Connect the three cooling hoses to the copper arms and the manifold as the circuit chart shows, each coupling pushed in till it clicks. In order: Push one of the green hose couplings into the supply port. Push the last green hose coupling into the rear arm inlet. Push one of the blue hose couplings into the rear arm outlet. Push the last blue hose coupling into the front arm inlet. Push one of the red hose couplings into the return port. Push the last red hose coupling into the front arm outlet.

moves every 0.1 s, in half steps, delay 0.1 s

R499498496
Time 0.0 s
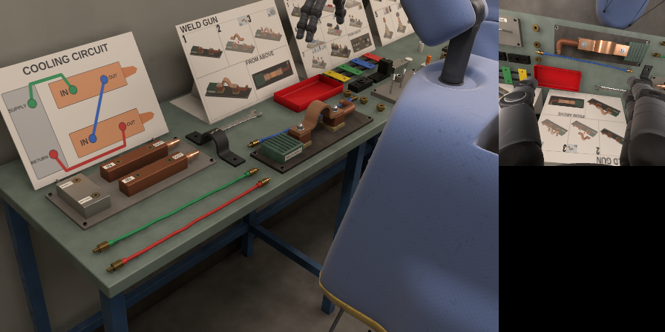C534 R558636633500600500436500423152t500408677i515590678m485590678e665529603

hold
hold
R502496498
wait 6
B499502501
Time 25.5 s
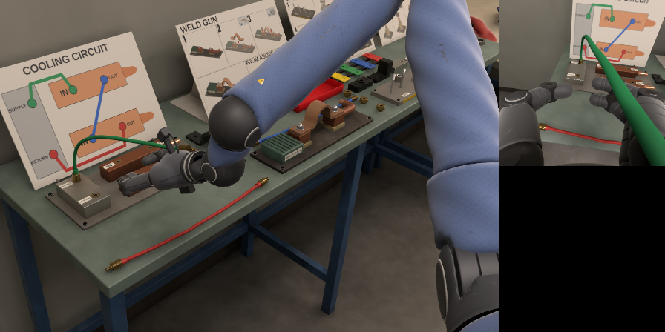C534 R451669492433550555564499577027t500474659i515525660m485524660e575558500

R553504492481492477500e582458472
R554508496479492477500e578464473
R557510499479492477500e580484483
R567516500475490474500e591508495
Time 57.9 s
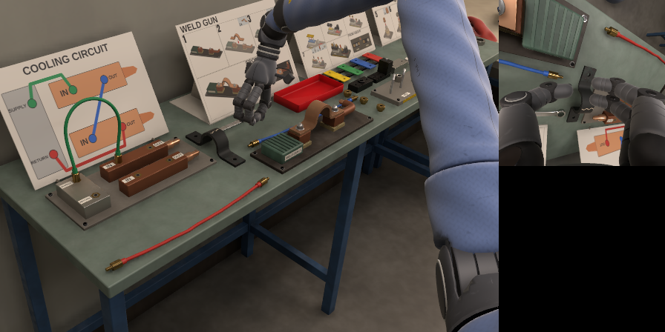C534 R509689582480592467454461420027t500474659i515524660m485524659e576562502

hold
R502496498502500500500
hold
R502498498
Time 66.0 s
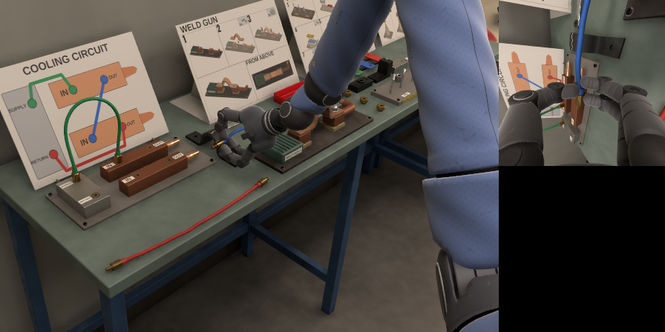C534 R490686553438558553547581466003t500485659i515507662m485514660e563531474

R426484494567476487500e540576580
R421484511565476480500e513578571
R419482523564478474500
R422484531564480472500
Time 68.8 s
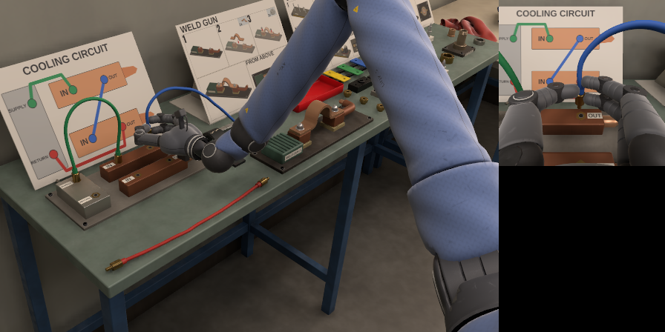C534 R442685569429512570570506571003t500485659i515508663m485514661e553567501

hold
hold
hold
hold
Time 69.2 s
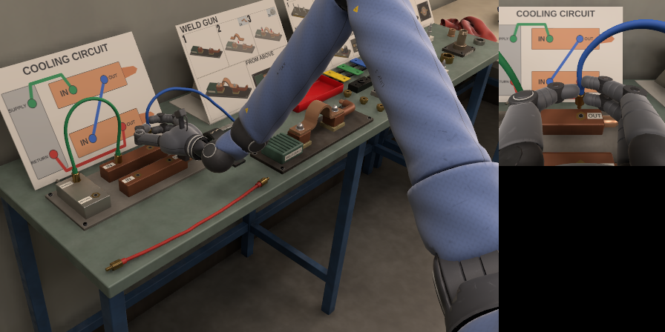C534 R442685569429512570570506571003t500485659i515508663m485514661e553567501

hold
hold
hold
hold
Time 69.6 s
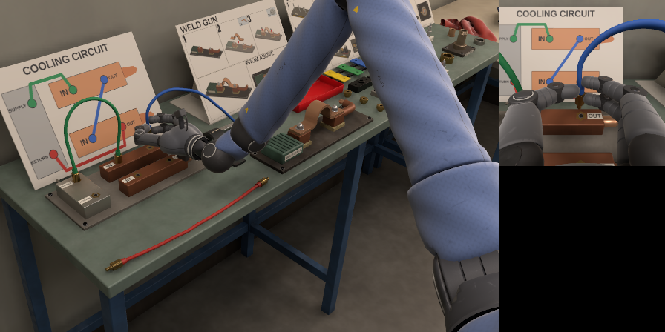C534 R442685569429512570570506571003t500485659i515508663m485514661e553567501

hold
hold
hold
hold
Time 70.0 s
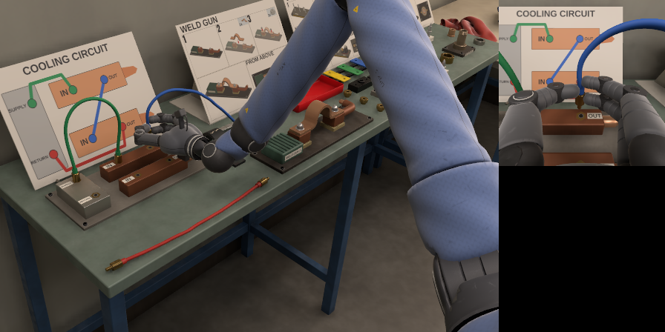C534 R442685569429512570570506571003t500485659i515508663m485514661e553567501

hold
R504504497504500497500
R505512495506498497500
R505516495507498497500
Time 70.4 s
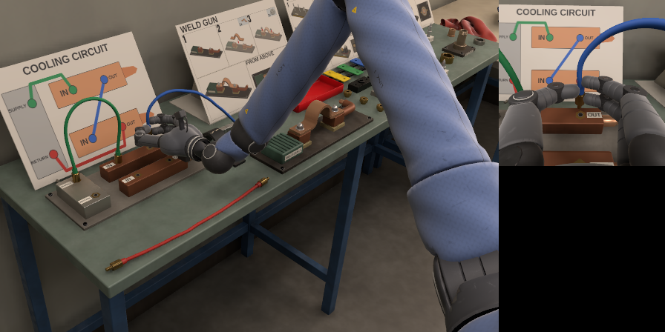C534 R442686569429512570570504571003t500485658i515508664m485514661e552567501

R505516495507500497500
R504510497506500499500
R502506500
R500504502
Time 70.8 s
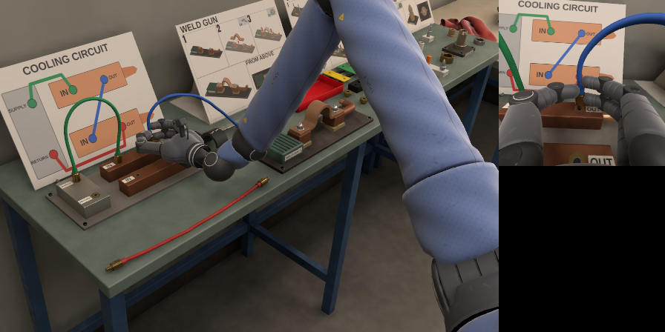C534 R443690568429510570570500571003t500485658i515508664m485514661e547570501

R498504500
R500506498
R502510498
R500508500
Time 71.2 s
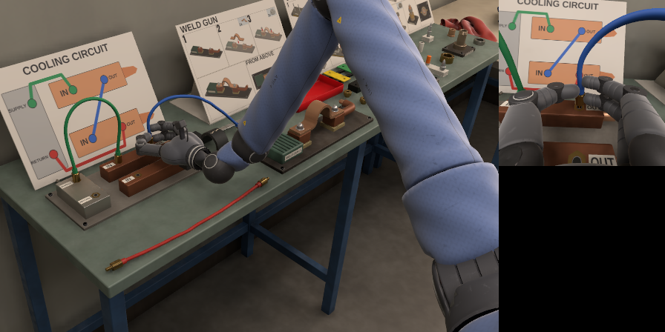C534 R443691569429510570570500571003t500485658i515508664m485513661e545572501

hold
hold
hold
hold
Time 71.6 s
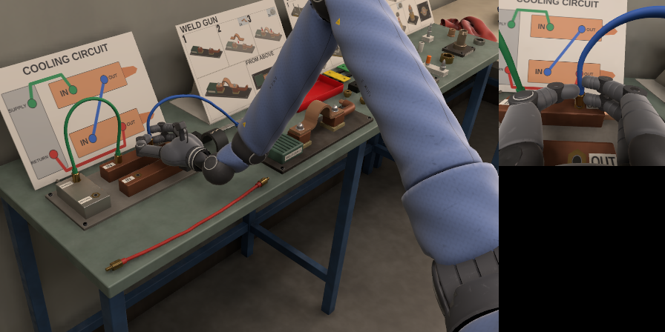C534 R443692569429510570570500571003t500485658i515508664m485513660e545573502

R502504498
R502508498
R502512498
R502514500
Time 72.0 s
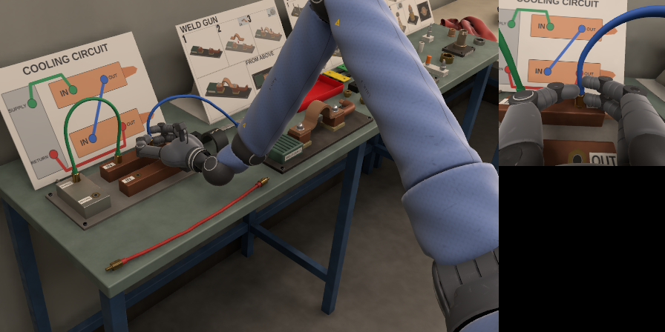C534 R443692569429510570570500571003t500485658i515508664m485514661e545573502

R502518500502500498500
R502516500
R502514500502500498500
hold
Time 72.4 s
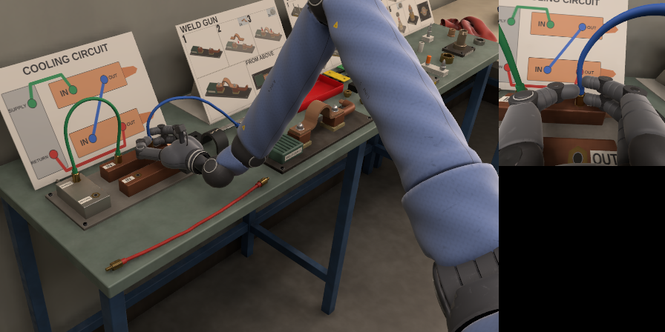C534 R442694568429509570570499571003t500485658i515508664m485514661e544575502

hold
R502504500
R502494500m500485492
R502494498t500511493i500489490m500491494
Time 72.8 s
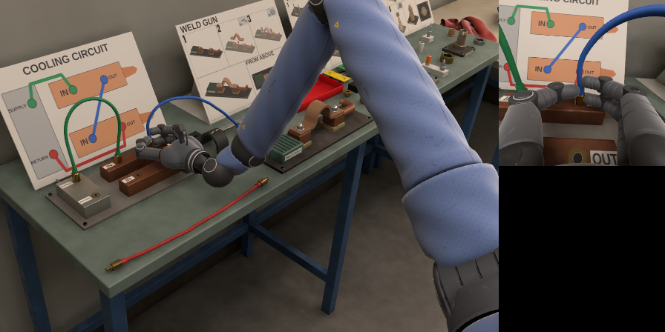C534 R442694568429510570570499571003t500485658i515508664m485514661e544574502

R502494498t500499499i500504495m500502498
Rt500490502i500514496m500509499
Rt500489502i500514496m500511500
Rt500489502i500513498m500510501
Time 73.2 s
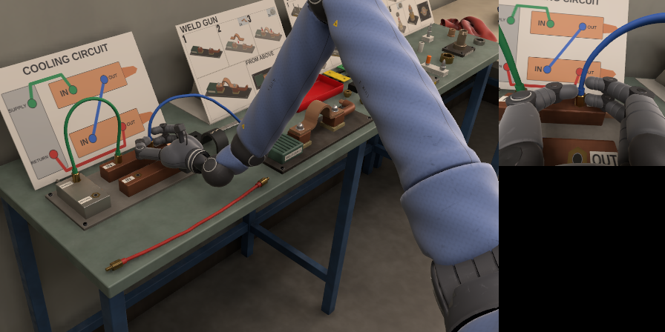C534 R442694569429510570570499571010t500483658i515514661m485516659e544573502

Rt500496500i500505500m500504501
Rt500500499
hold
hold
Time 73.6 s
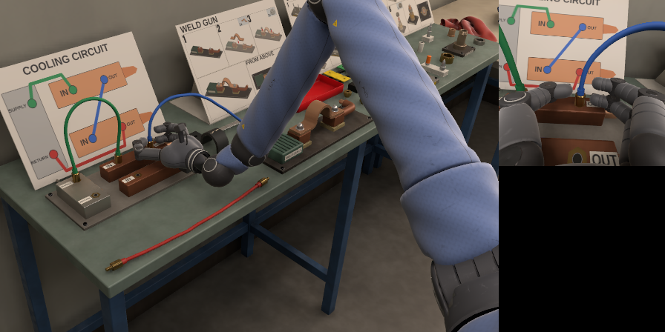C534 R442693569429510570570499571028t500474659i515525660m485525660e544573501

hold
hold
R519486482498498498500
R536478465495496497500
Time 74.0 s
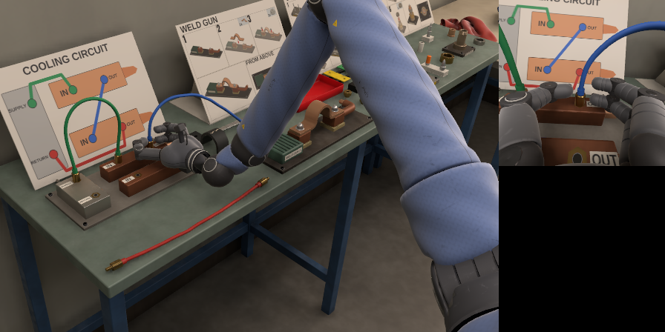C534 R443693568429510570570499572027t500474658i515525660m485525660e544573501

R551468448495496495500
R564464439495496495500
R576458431495494495500
R585458433494492491500e512434457
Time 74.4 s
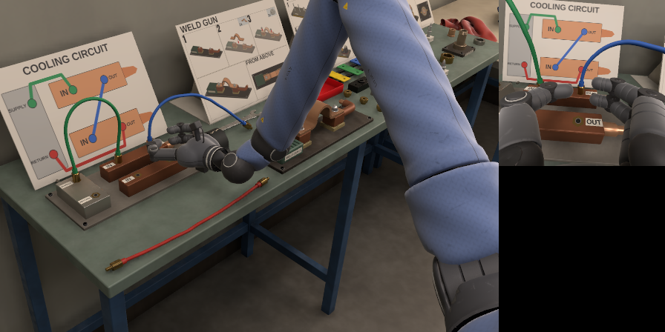C534 R455687557427516567567499574027t500474658i515524660m485524660e547562496

R591462475494482477500e509418439
R594466525491470463500e503418432
R584476568490464457500e494444448
R570488591491462455500e485480476
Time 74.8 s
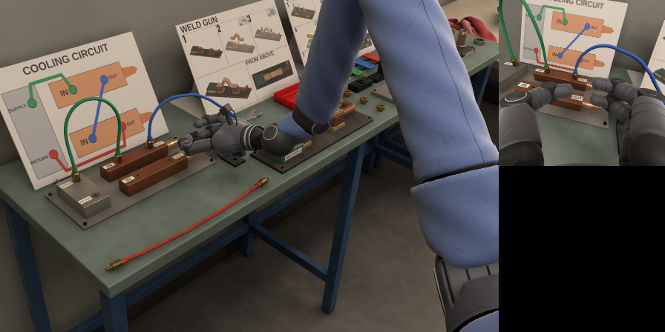C534 R474680555422534553553491584027t500475658i515524660m485524660e550544483

R562494600494458456500e484510503
R560492603492456459500e489532527
R561490598493456461500e500550545
R558490593493456465500e512568563
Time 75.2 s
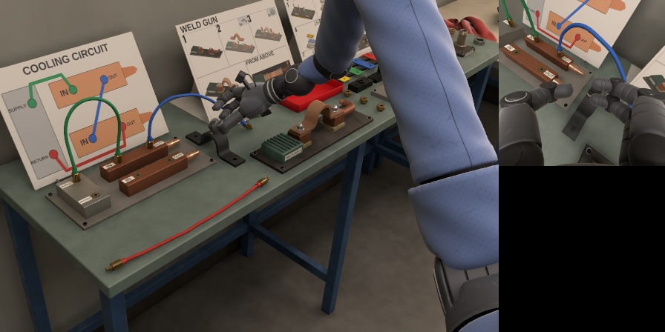C534 R487680576425561525520485597027t500475658i515524660m485524660e548543481

R553492588492456469500e525584577
R547494577491462475500e538590582
R541496566492466481500
R536496560493468483500
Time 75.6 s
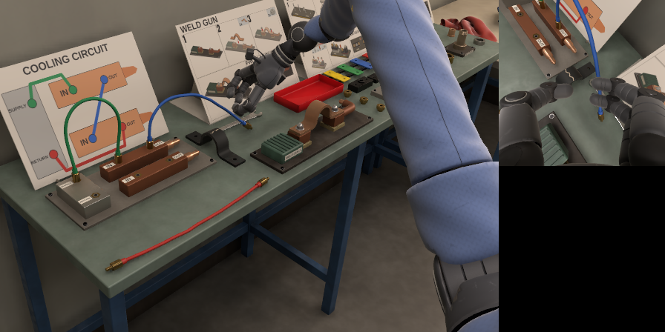C534 R498680594436577499486490599027t500475658i515524660m485524660e552557494

R530496553493472485500
R526500540494478491500
R520502531497480493500
R516504530497480493500e576622559
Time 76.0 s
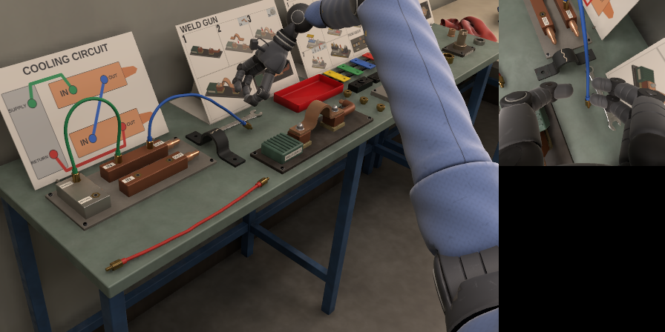C534 R504681605446583483466497594027t500475658i515524660m485524660e565576508

R516504532497482493500e580636558
R520506531495484495500e566640547
R516530521495486497500
R505558507495490497500
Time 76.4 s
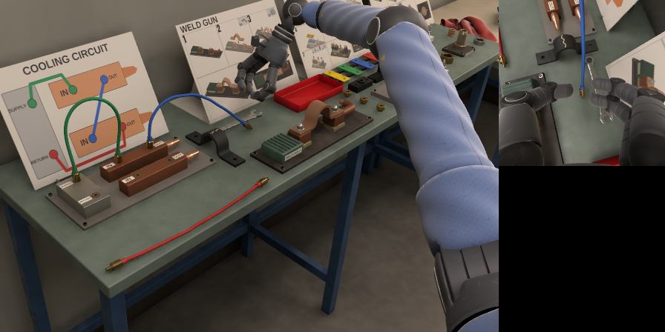C534 R508683613454585473453503588027t500475658i515524660m485524660e578599518

R497566496500494498500
R492552491
R496528489
hold
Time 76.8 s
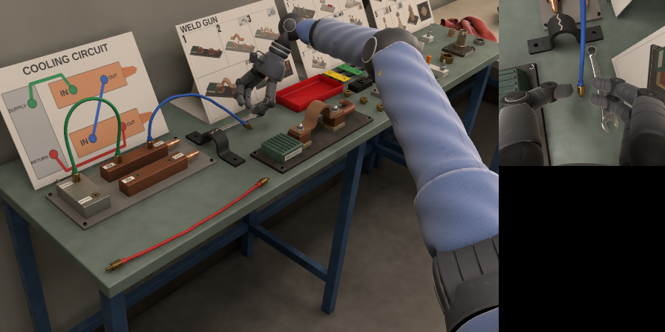C534 R508696613456585470450505586027t500475658i515524660m485524660e579611521

hold
R501496494500500500500
hold
hold
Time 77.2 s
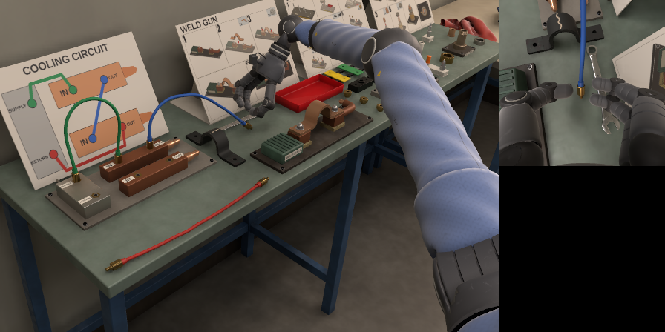C534 R507696613456585470450505586027t500475658i515524660m485524660e578612521

R500512490498504502500
R496528489499508504500
R493530487499506504500
R491524485
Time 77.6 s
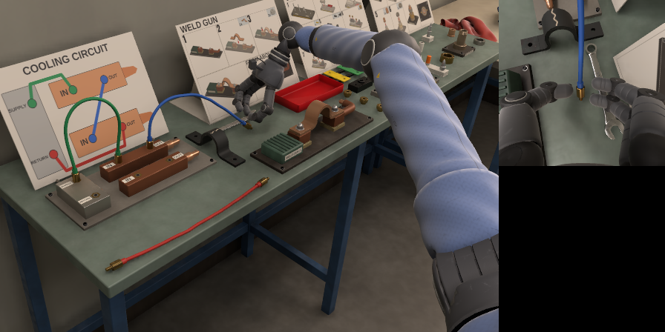C534 R506701613454584471453505588027t500475658i515524660m485524660e578612521

R491520485
R491516485
R494508489
R500500492
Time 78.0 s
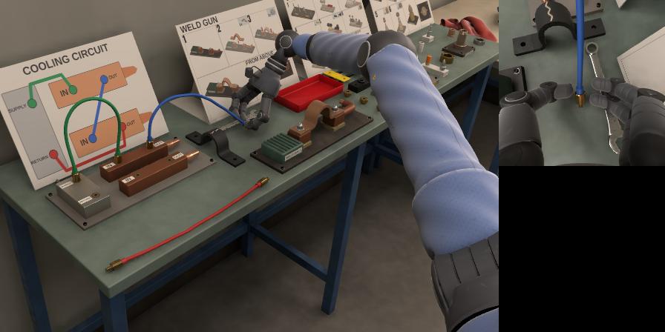C534 R504706611453583470453505588027t500475658i515524660m485524660e576613521

R503494493500500502500
Rt500504500i500496500m500496500
Rt500505500m500495500
Ri500495500m500495500
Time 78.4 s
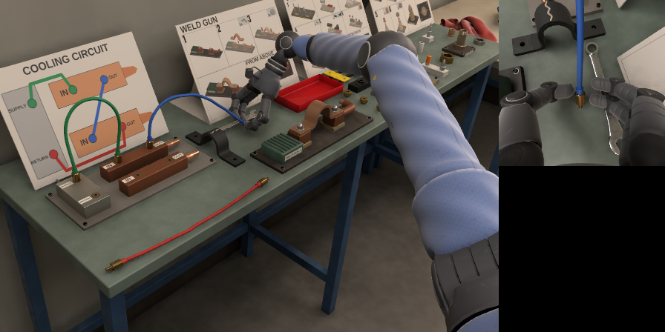C534 R504706611453583470453505588024t500476658i515523660m485523660e576613521

Rt500503500i500495500m500495500
Rt500503500i500495500m500495500
Ri500495500m500495500
Rt500503500i500495500m500495500
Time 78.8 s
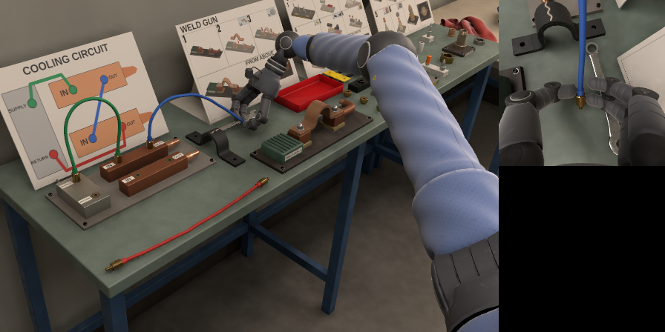C534 R504706611453583470453505588014t500481659i515517660m485517660e576613521

Rt500498500i500495501m500500499
Ri500495500m500501499
Ri500495500
Ri500495500
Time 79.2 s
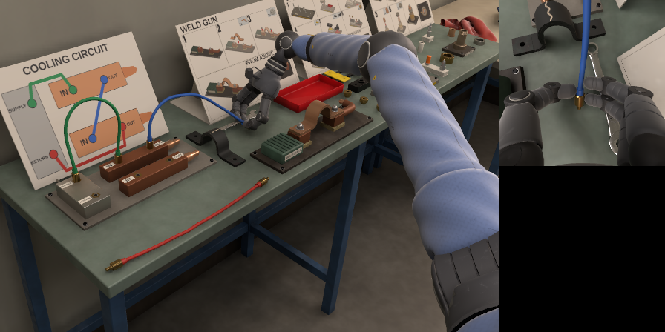C534 R504706611453583470453505588012t500479659i515511660m485516660e576613521

Ri500495500
Ri500495500
Ri500494499
Rt500508497i500496497m500496498
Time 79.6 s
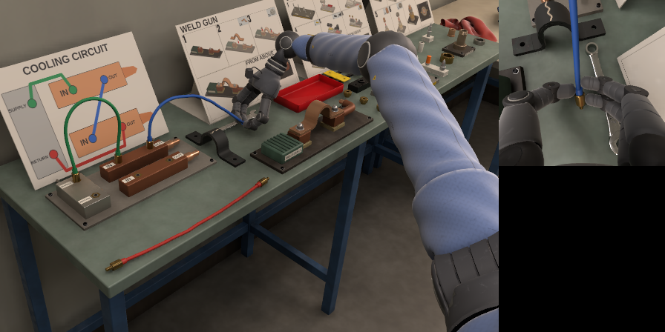C534 R504706611453583470453505588011t500478659i515507661m485517660e576613521

Rt500513494i500493495m500492496
hold
Rm500492497
Rt500509496m500494498
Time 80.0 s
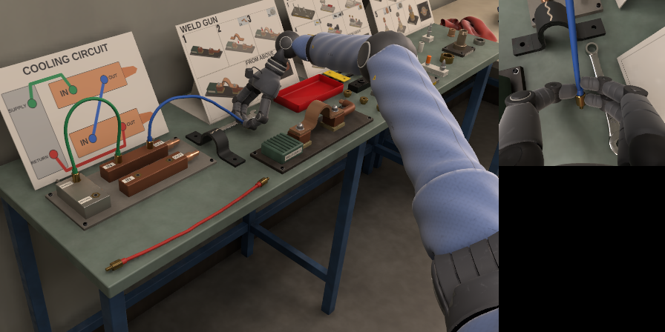C534 R504706611453583470453505588006t500481658i515506660m485515659e576613521

Ri500494497
hold
hold
Rm500494498
R502496489
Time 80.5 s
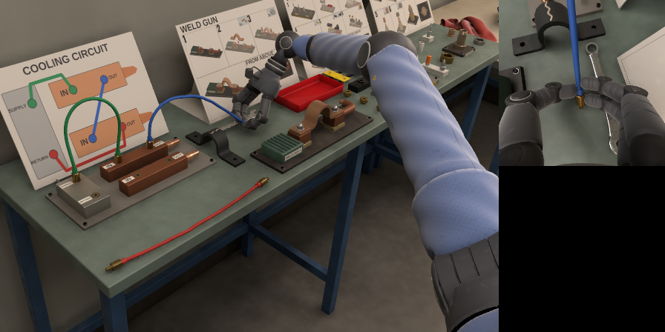C534 R504706611453583470453505588006t500481659i515506660m485515660e576613521

Ri500493496
Rm500493497
hold
hold
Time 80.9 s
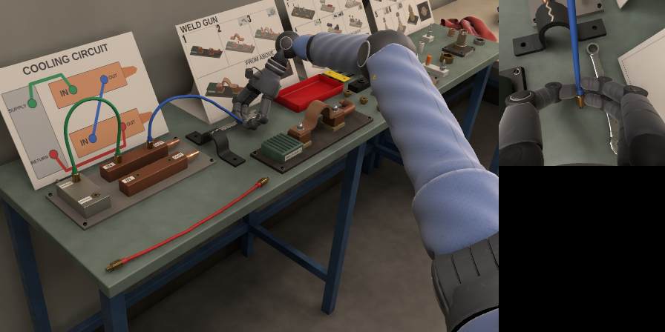C534 R504706611453583470453505588006t500481659i515506660m485515660e576613521

hold
hold
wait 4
R500496492
hold
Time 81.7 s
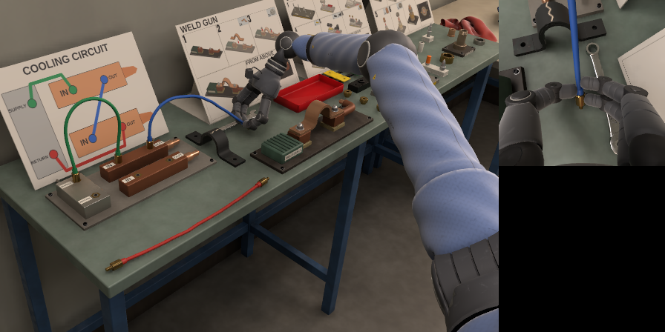C534 R504706611453583470453505588006t500481659i515506660m485515660e576613521

hold
R503490493
R503482493
R500468492
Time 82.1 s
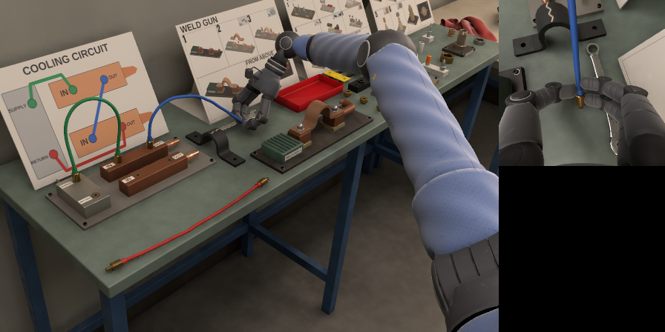C534 R504705611453583470453505588006t500481659i515506660m485514660e576612521

R498454490
R490450479504506501500
R481452465505514505500
R475448456503518507500t500510495i500492496m500493497
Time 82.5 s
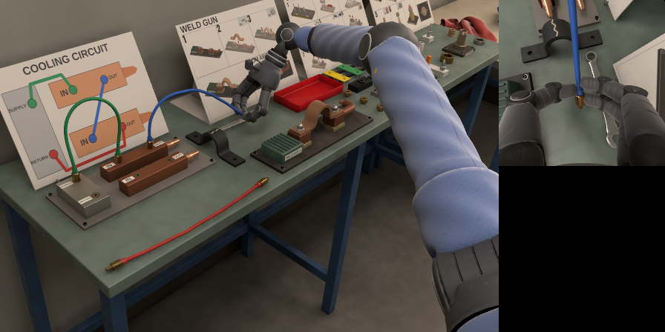C534 R503699610452583471454504589006t500481659i515506660m485514660e575605520

R473456452503520507500
R470472449506522509500e461404456
R468482447506526511500t500512494i500491495m500492496e467410453
R469484445506528511500t500513492i500489494m500490495e465422454
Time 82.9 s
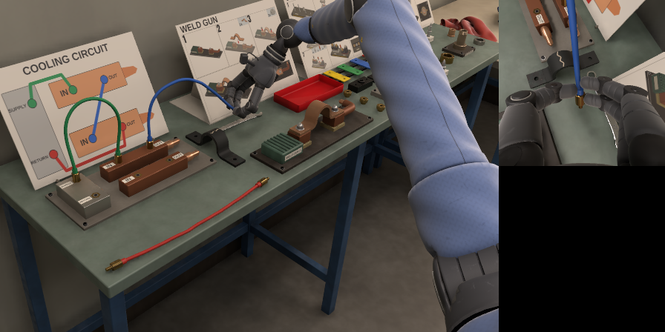C534 R496690600443580484469497595006t500482659i515506660m485514660e563578509

R461482436507530513500t500515492i500488494m500489495e457424447
R449478422507536517500t500516491i500487493m500488494
R441476411508542521500t500518489i500486492m500487493
R435476402507544527500i500485492
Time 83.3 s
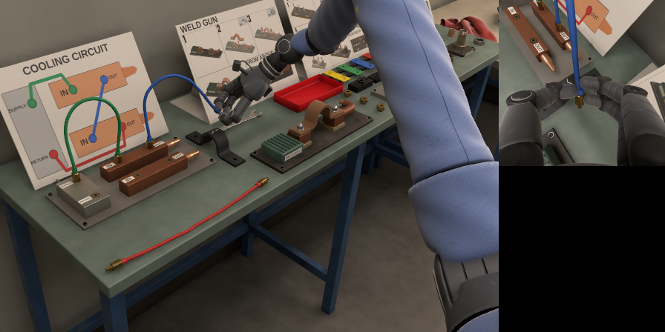C534 R486687588432573502494491599005t500483659i515506660m485514660e554557495

R432478397508546531500e482444446
R427482396506544533500m500486493e482460457
R425486394507542535500e487476474
R425490396507540535500
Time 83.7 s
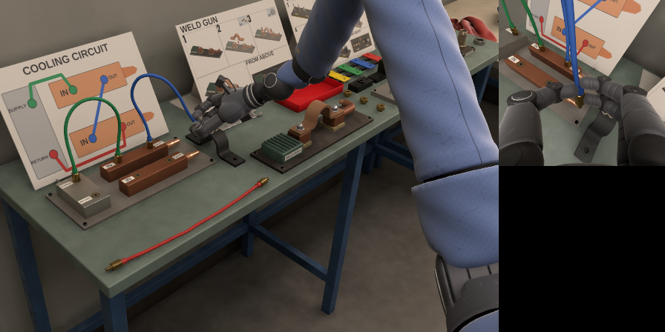C534 R471682566423556531529489595004t500483659i515506660m485514660e550541480

R428490398505538538500e530518529
R426490398505536540500e532544553
R427492402506532542500i500485491e497564558
R430500422507526537500t500518489e468582557
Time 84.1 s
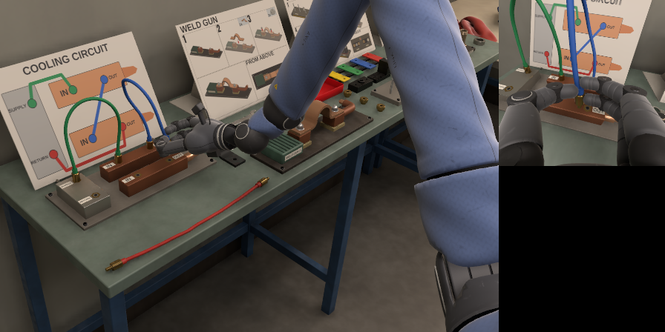C534 R454680545423532555558498582004t500483659i515506660m485513660e553543483

R440512450506522531500e458592557
R457522486504514522500
R474526511503508514500t500516490i500486492m500488493
R488516512501502508500t500517490m500487493
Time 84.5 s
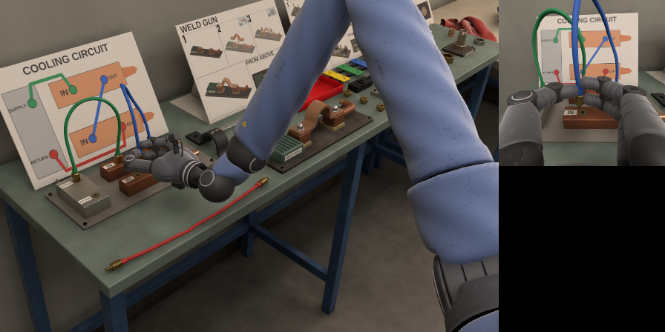C534 R441682534429513569570509571004t500483659i515506660m485513660e547559494

R496504503t500514492i500488494m500490495
Rt500511494i500491495m500492496
Rt500509495i500492496m500494497
hold
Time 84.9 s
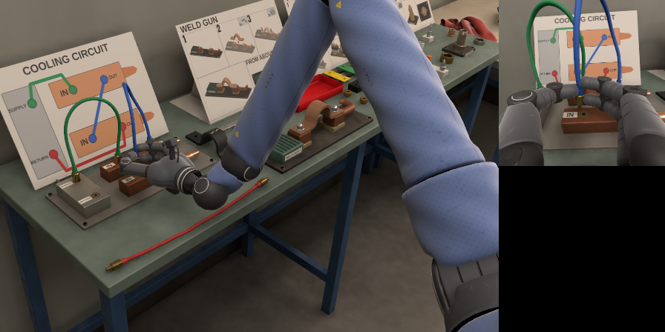C534 R439685536429511570570511570004t500483659i515506661m485513660e542562494

Rm500493497
R502496502
R501496504
hold
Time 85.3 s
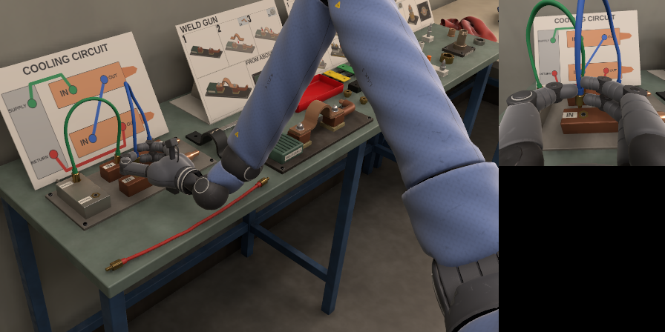C534 R439685536429511569570511570005t500482659i515506661m485514660e541562494

hold
hold
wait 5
R504504497501500496500
R506512497502500491500
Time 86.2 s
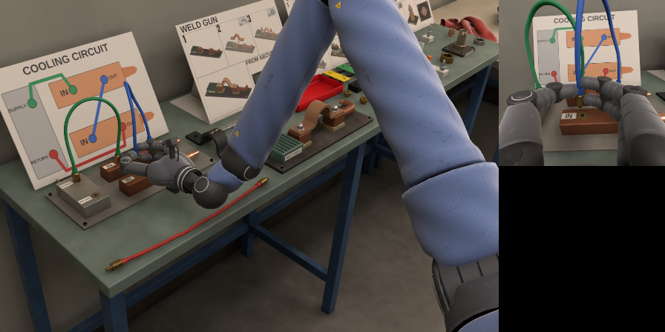C534 R439685537429511569570511570005t500482660i515506661m485514660e541562494

R506516497502498491500
R503514495502498491500
R501510496
R500508500
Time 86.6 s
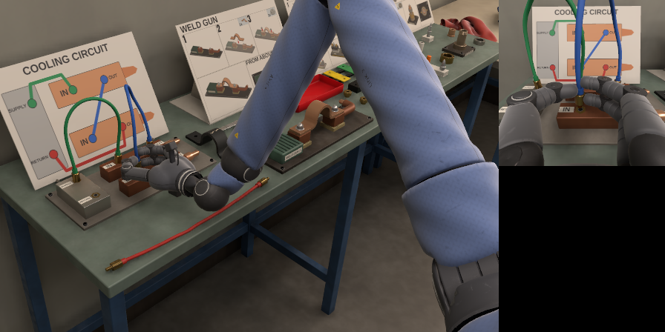C534 R440689536429514569570506571005t500482660i515506661m485513660e542563495

R498506502
R498506502
R500506500
R502508498
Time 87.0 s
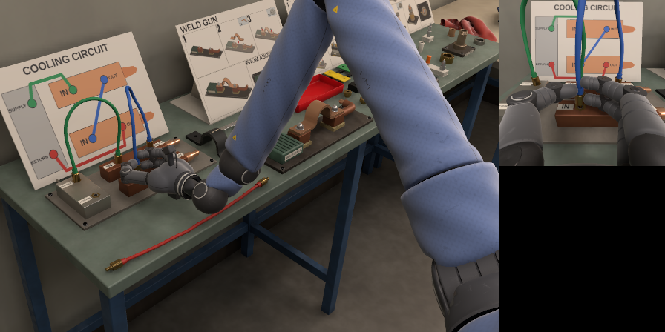C534 R439691537429514569570505571005t500482660i515506661m485514660e540565495

Rt500512493i500490494m500492496
R502502498t500513492i500489493m500490495
R502500498t500515491i500488493m500489494
Rt500516490i500486492m500488494
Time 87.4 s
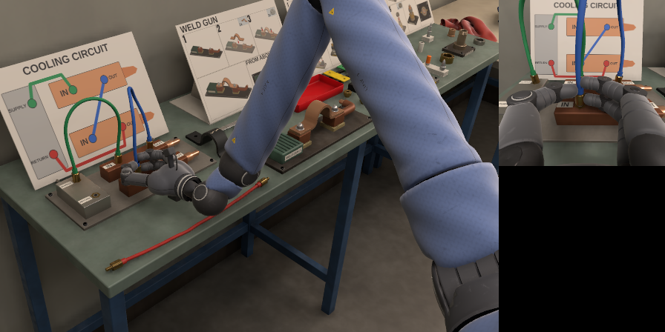C534 R439692537429514569570505571005t500482660i515506661m485514660e539566495

Rt500518489i500485491m500486493
hold
hold
R502502498t500518489m500486492
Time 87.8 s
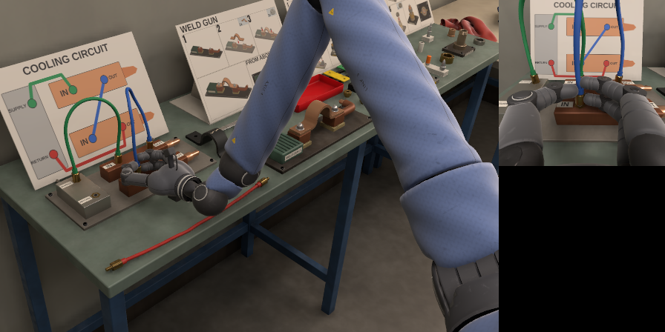C534 R439692537429514569570505571004t500483659i515506661m485514660e539566495

R502508498i500485491
R502512498
R502512498502500498500
R502516498503500495500
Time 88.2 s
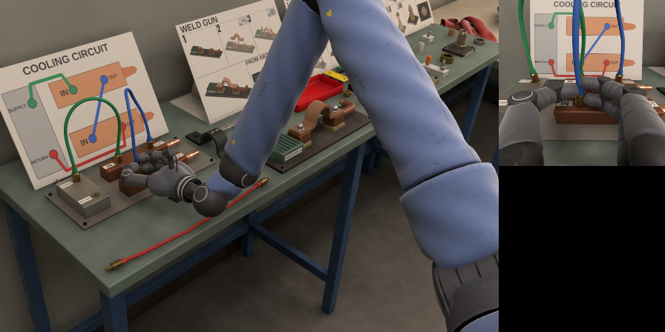C534 R439693537429514569570505571004t500483659i515506661m485514660e537567495

R502516498505500495500
hold
hold
hold
